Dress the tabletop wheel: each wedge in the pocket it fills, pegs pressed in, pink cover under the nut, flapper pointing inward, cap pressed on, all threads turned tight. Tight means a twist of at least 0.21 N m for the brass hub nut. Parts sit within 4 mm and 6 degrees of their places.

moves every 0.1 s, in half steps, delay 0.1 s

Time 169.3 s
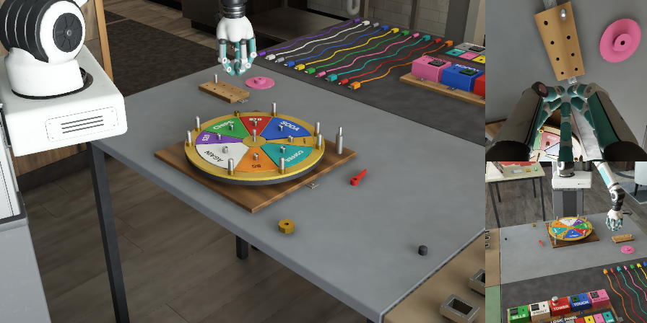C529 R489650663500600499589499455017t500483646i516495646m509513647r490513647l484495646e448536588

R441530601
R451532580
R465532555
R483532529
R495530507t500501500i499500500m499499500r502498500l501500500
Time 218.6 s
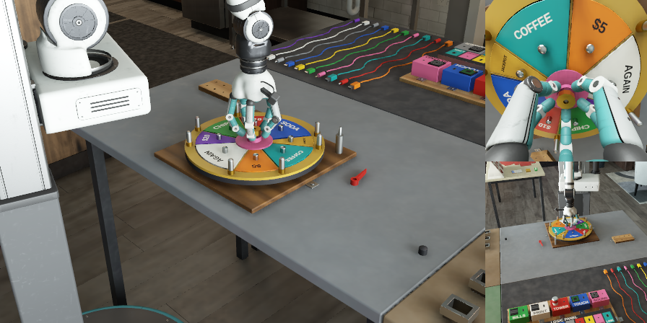C529 R504656576499600500405500530040t500472647i527491646m516523646r483523647l473492646e465501559

R499498498500410500500t500506500i496501501m497496500r503496500l504501501
R499498498500436500500r503496500l504501500
R499498498502470499500t500506500i494502500m497496500r503495500l505502500
Rt500501500i494502500m497496500r503495500l506502500
R498500496500500500500t500500499i494502499m497496500r503495500
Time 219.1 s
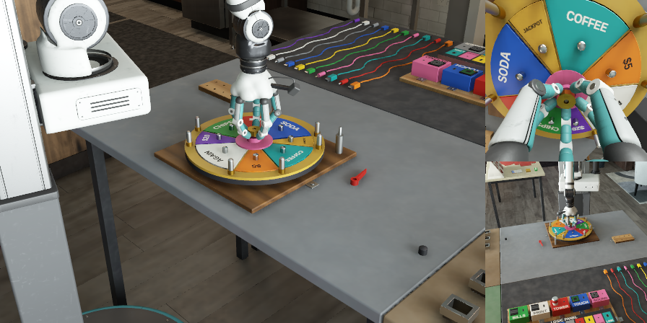C529 R504656576500600500402500482029t500478648i521493647m513519647r486518647l478493647e465501558

Ri494502500m500500499r501499500l506502500
R499500498t500506498i496502498m498496498r504496498l505502498
R499500498500516500500t500511496i489504494m494491494r508490493l512504493
R499500498500544500500t500515494i483506489m489484491r511484489l518506489
R498498496500570500500t500515493i481506488m488484489r511482488l519505488
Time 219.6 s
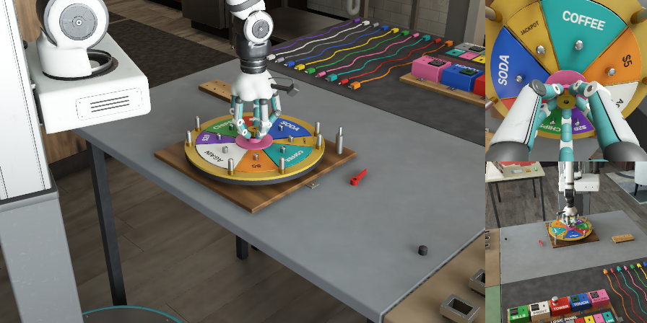C529 R504656576500600499400500497026t500479647i519493647m512517646r489518647l481494647e465501559

R498498496500590500500t500510495i487505492m492489493r507487492l513503492
R499498498500602500500t500511495m492488493r507486492l514503492
R499498498500606500500t500512494i485506491m491487492r508485491l516504491
R499498498500606500500t500514493i483507490m490485491r509483490l518505490
R499498498500604500500m489485490r510482489
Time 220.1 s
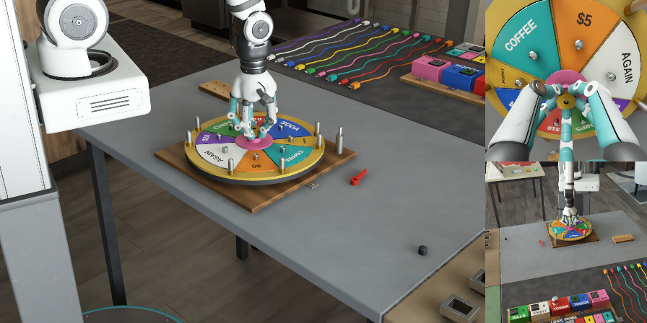C529 R504656576499600500438500578025t500479647i519493647m512517646r488517647l481494647e465501559

R499498498500604500500
R499498498500606500500
R499498498502606499500
R499498498502606499500
R501498497500604500500
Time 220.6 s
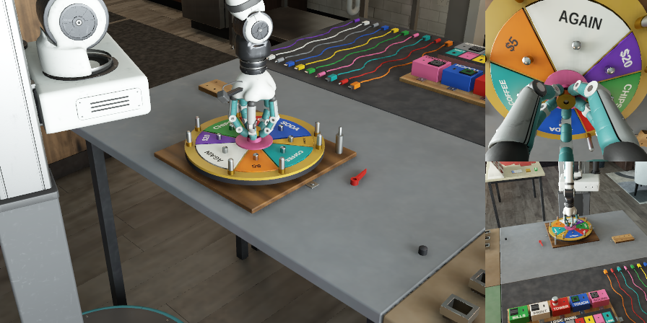C529 R504656576500600500532500595025t500479647i519493646m512517646r488517647l481494647e465501558

R501498497500604500500
R499498498500606500500i483508490r509482489
R499498498500606500500
R501498497500604500500
R501498497502604499500
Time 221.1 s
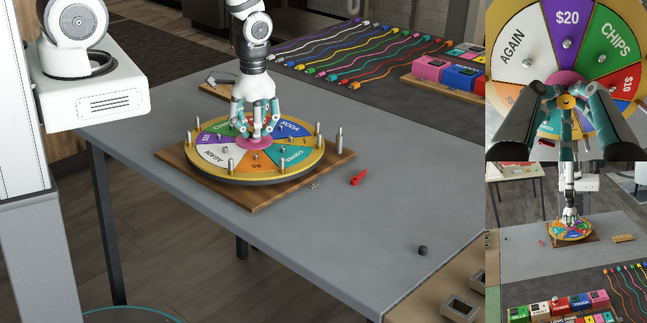C529 R504656576500600500597500526025t500479647i519494647m512517646r488517647l481494646e465501559

R501498497502606499500
R501498497500606500500
R501498497500606500500
R501498497499606498500
R500498496499604498500
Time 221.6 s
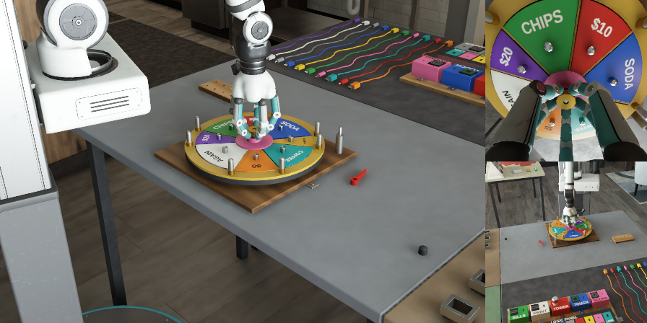C529 R504656576500600500574500433025t500479647i519494646m511517646r488517647l481494647e465501559

R498498496500604500500
R498498496500606500500
R498498496500606500500
R498498496500604500500
R498498496500604500500i483507490m491484491r508482489l518506489
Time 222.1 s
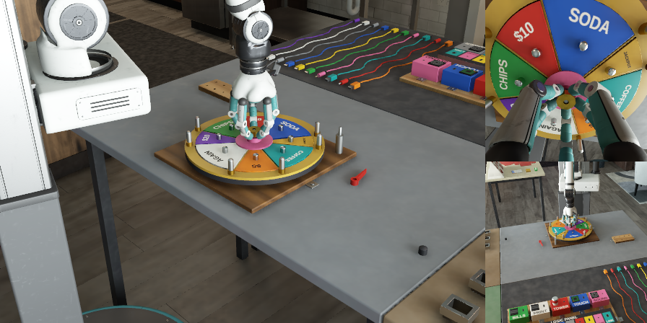C529 R504656576500600500486500401025t500479647i519494646m511517646r488517647l481494647e465501559

R498498496500604500500t500510495i488505493m493489494r506487493l513504493
R498498496500596500500t500503498i496501498m498497498r502496498l504501498
R499498498500578500500t500499500i501500500m500501500r500501500l499500500
R499498498500544500500
Rt500499500i501500500m500501500r499500500
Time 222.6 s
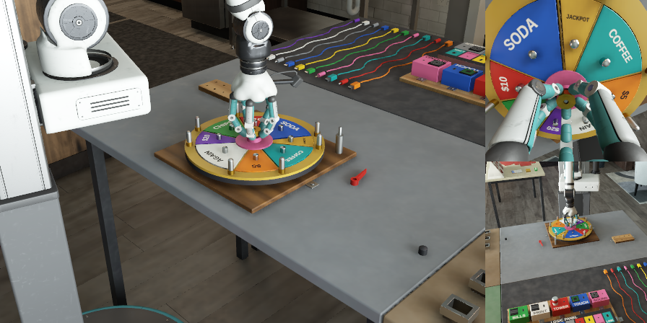C529 R504656576500600500422500438029t500477647i520493647m512518647r487519647l479493647e465501559

Rm500501500r499500500l500499500
Rt500497499i503500499m502503499r497502499l497499499
Rt500494499i507499499m504505499r496505499l494497499
Rm504504500l494498499
R499498498500478500500t500497500i504499500m503502501r498503500l496499500
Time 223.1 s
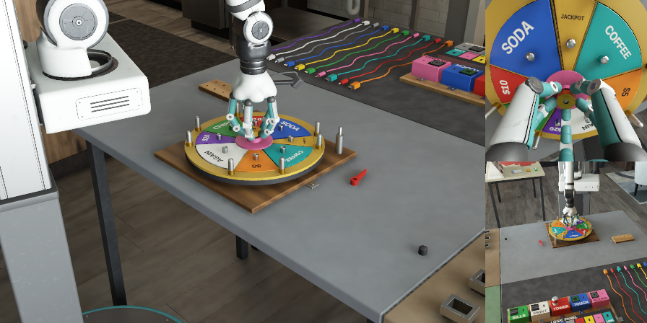C529 R504656576500600500422500438039t500472646i525492646m515522646r484522646l475491646e465501559

R499498498500452500500
R499498498500426500500
R499498498500406500500
R499498498500398500500
R498500496502396499500
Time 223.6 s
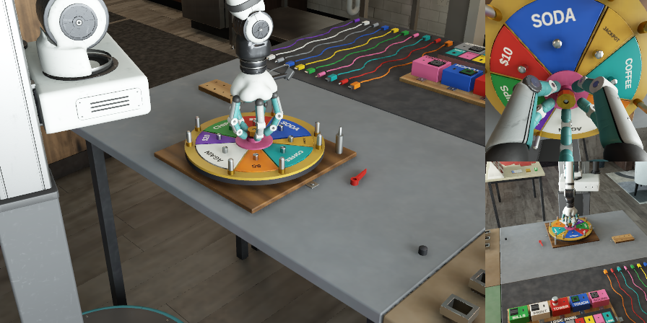C529 R504656576500600499481499402041t500471646i527492646m517523647r483523646l473491646e465501559

R498500496502398499500
R499498498500400500500
R499498498500398500500
R499498498500398500500
R499498498500400500500
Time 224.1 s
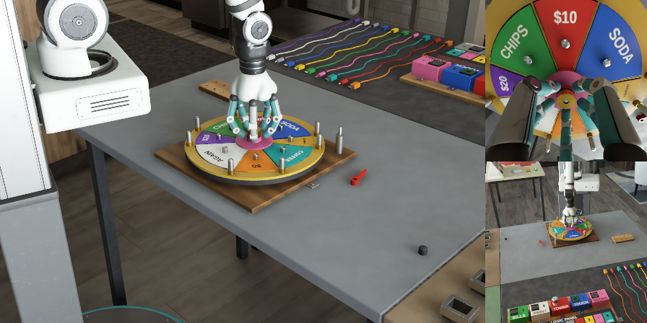C529 R504656576500600500570500429041t500471646i527492646m517523647r483523646l473491646e465501559

R499498498500400500500
R501500497500398500500
R501500497500398500500
R499498498500398500500
R499498498500398500500
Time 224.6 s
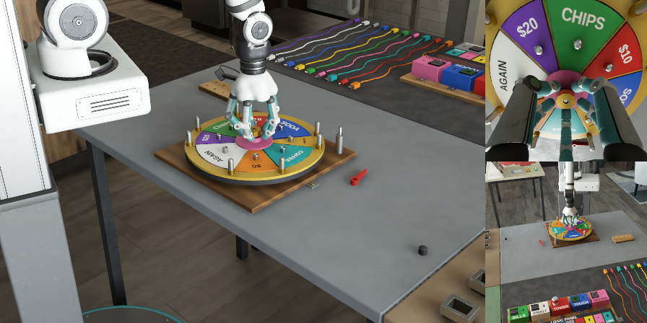C529 R504656576500600500599500516041t500471646i527492646m517523647r483523646l473491646e465501559

R499498498500400500500
R498498496500400500500
R498498496500398500500
R499498498500396500500
R499498498500398500500t500502500i499500500m499498500r501499500l501500500
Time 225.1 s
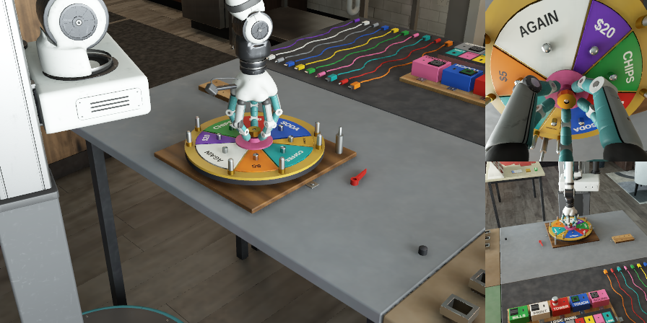C529 R504656576500600500543500590041t500471646i527492646m517523647r483523646l473491646e465501558

R499500498500408500500t500505500i496501500m497496500r503496500l504501500
R499500498500426500500m497496500
R499498498500460500500t500505500i496501500m497496500r503496500l504501500
R499498498500488500500t500505500i496501500m497495500r503496500l504501500
Rt500505500i496501500m498497499r503496500l504501500
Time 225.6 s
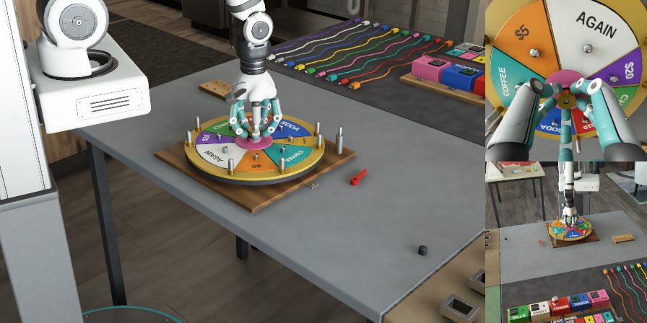C529 R504656576500600500491500600030t500478647i522493646m514519647r487519647l477492646e465501559

Rt500501500i496501500m500499499r503496500l504501500
R499498498500506500500t500499500i496501500m500500499r500499500l504502500
R499498498500530500500t500503498i498500499m497496498r502498498l501501499
R498500496500556500500t500512495i487504493m490487493r508488493l512504494
R498500496502580499500t500520490i478508485m484479485r514479485l522506486
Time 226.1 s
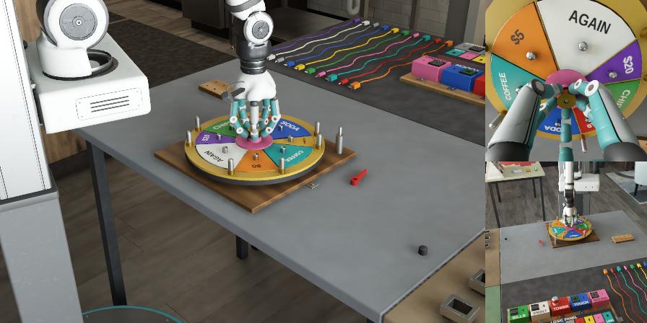C529 R504656576500600500513500599027t500479647i520493647m513518647r488517647l480494646e465501559

R499498498502596499500t500523487i473510481m481475480r517475480l527507482
R499498498500602500500m483475481
R499498498500602500500t500521487r516476481l525508483
R499496498500602500500
R499496498500604500500
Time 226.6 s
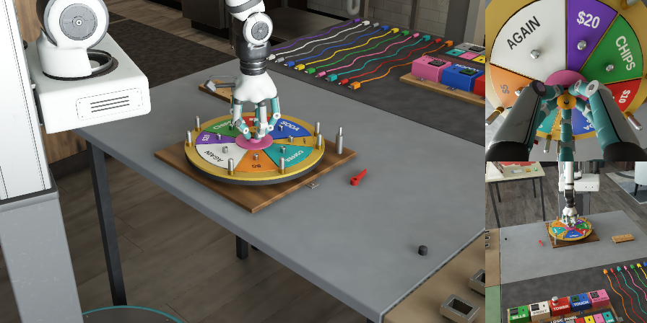C529 R504656576500600500588500548024t500480646i519494646m511518646r489516646l482494645e465501559

R499498498502604499500
R499498498502604499500
R499496498500602500500
R500496500500602500500i474510482m485474481
R501498497500596500500
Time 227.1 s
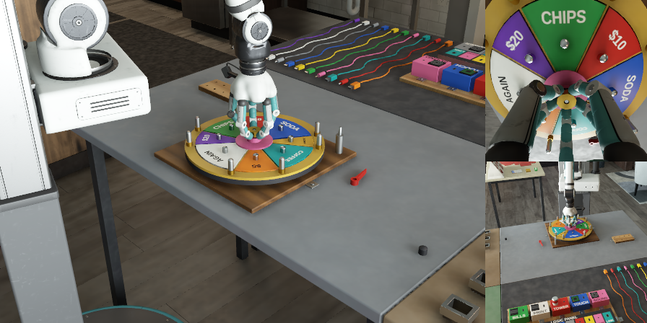C529 R504656576500600500589500455024t500480646i519494646m511518646r489516646l482494645e465501559

R501496497500586500500
R502496499500572500500
R501498497500562500500
R501496497501558497500
R501496497501556497500
